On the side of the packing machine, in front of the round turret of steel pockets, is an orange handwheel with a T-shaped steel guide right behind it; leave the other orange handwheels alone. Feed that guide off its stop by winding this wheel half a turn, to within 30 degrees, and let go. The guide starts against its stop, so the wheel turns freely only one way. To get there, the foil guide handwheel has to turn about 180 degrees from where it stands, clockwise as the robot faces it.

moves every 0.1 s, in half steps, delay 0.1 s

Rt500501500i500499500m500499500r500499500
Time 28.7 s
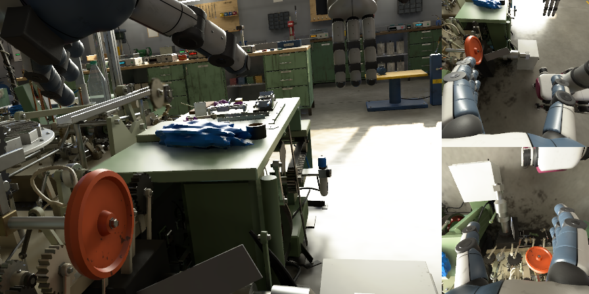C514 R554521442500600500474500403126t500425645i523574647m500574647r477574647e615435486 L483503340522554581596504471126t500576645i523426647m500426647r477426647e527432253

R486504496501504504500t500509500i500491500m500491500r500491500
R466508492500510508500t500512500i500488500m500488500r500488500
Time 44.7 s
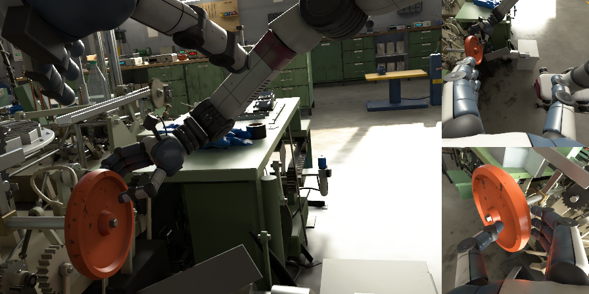C514 R442564452417540460445461574047t500470642i523535648m500535647r477535647e550493454 L483503340522554581596504471126t500576645i523426647m500426647r477426647e527432253

Rt500483502i500507499m500507499r500507499
Rt500485501i500504499
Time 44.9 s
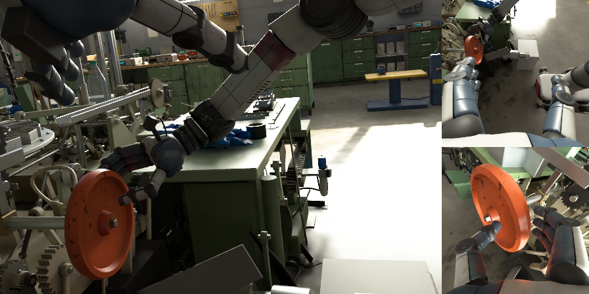C514 R441564453417540461446460574061t500462644i523541647m500541647r477541647e550493454 L483503340522554581596504471126t500576645i523426647m500426647r477426647e527432253

Rt500494501r500501500
R506496506t500491500i500509500m500508500r500509500
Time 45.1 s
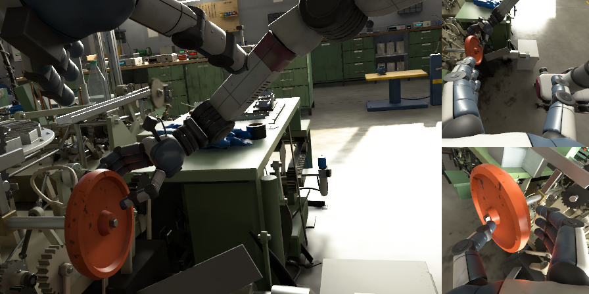C514 R441564453417539461446460574070t500455644i523543647m500543646r477543646e550494454 L483503340522554581596504471126t500576645i523426647m500426647r477426647e527432253

R511488515m500509500
R520476523t500494500
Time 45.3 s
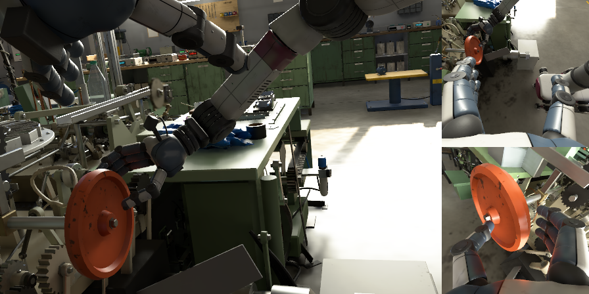C514 R442564454417539461447460575078t500451645i523547647m500547646r477547647e550493455 L483503340522554581596504471126t500576645i523426647m500426647r477426647e527432253

R531470526
R544460528
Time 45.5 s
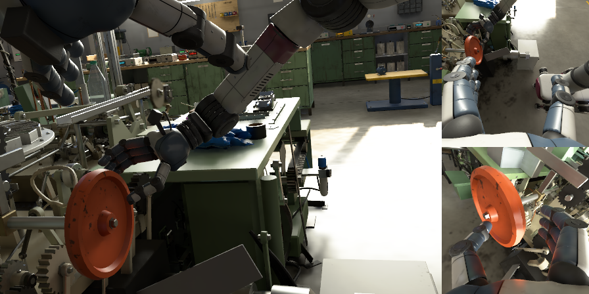C514 R443562455417539461447460575085t500448645i523551647m500551646r477550647e551489458 L483503340522554581596504471126t500576645i523426647m500426647r477426647e527432253

R554454525r500501500
R558448520
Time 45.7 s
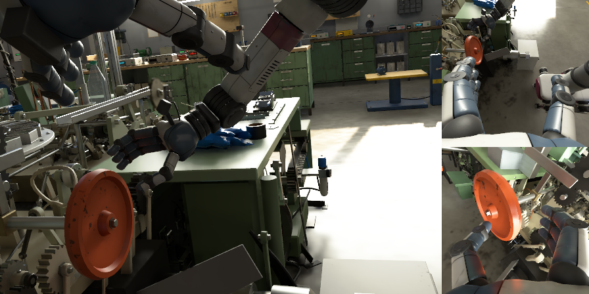C514 R449556459416539462447460575087t500447645i523551647m500552646r477551647e554483463 L483503340522554581596504471126t500576645i523426647m500426647r477426647e527432253

R561450515e555434556
R552458507
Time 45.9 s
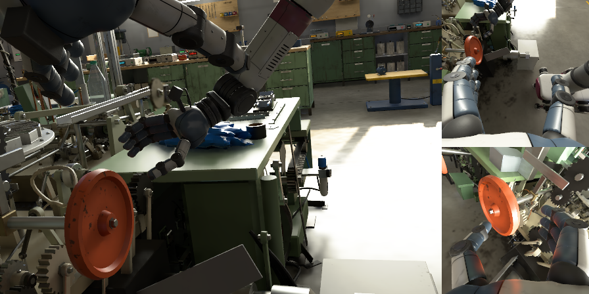C514 R456551461416539462447460575087t500447645i523551647m500552646r477552647e559475469 L483503340522554581596504471126t500576645i523426647m500426647r477426647e527432253

R540470502
R523484499
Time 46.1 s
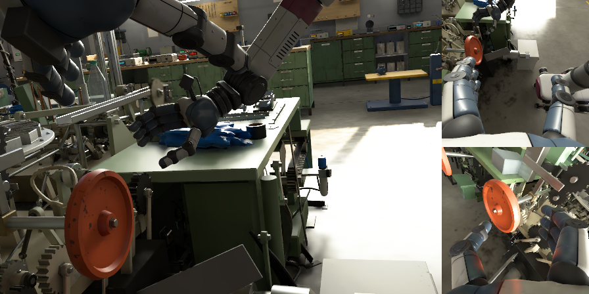C514 R460548462416539462447460575087t500447645i523551647m500552646r477552647e564469475 L483503340522554581596504471126t500576645i523426647m500426647r477426647e527432253

hold
R500500500
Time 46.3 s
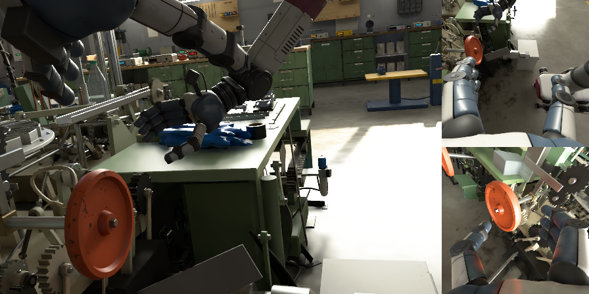C514 R463546462416539462447460575087t500447645i523551647m500552646r477552647e567466477 L483503340522554581596504471126t500576645i523426647m500426647r477426647e527432253

hold
R500500500
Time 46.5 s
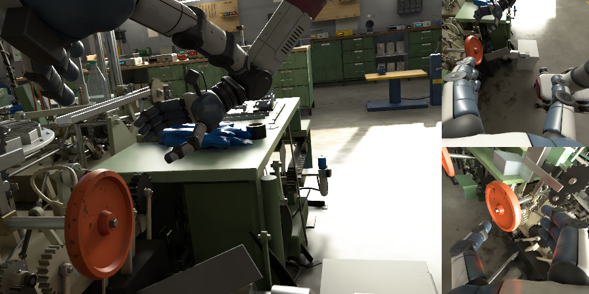C514 R463546462417539461447460575087t500447645i523551647m500552646r477552647e567466476 L483503340522554581596504471126t500576645i523426647m500426647r477426647e527432253

hold
hold
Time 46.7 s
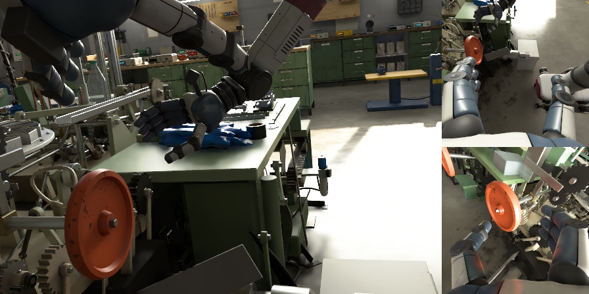C514 R463546462417539461447460575087t500447645i523551647m500552646r477552647e567466476 L483503340522554581596504471126t500576645i523426647m500426647r477426647e527432253

hold
hold
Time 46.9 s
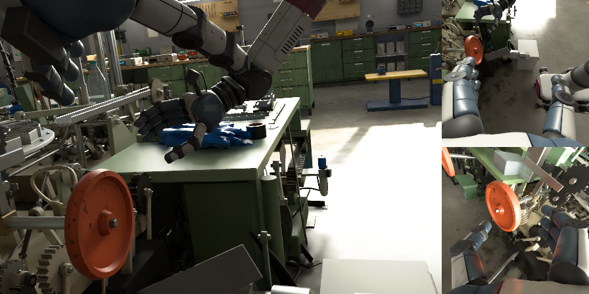C514 R463546462417539461447460575087t500447645i523551647m500552646r477552647e567466476 L483503340522554581596504471126t500576645i523426647m500426647r477426647e527432253

hold
hold
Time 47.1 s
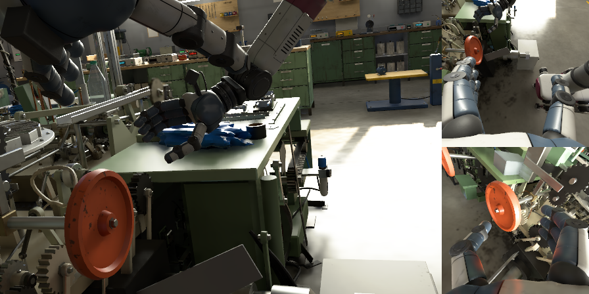C514 R463546462417539461447460575087t500447645i523551647m500552646r477552647e567466476 L483503340522554581596504471126t500576645i523426647m500426647r477426647e527432253

hold
hold
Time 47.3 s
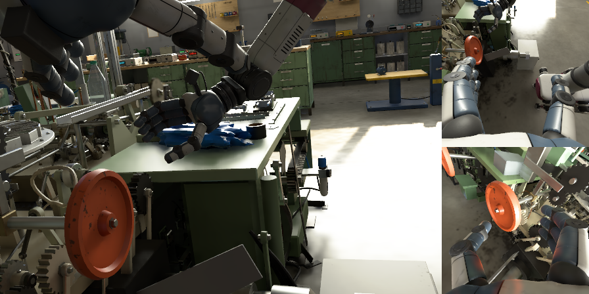C514 R463546462417539461447460575087t500447645i523551647m500552646r477552647e567466476 L483503340522554581596504471126t500576645i523426647m500426647r477426647e527432253

done
